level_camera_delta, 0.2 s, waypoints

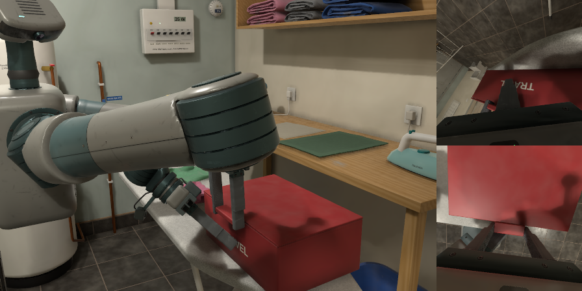R 16 364 785, 6 100 3, 46 0 -89, 80. L 21 429 780, 75 62 -22, -6 40 91, 0. Base. Camera 1369, 0 25 97, 100 2 0

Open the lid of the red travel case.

R494498496499500503490 L509500506501498498500 B500500500
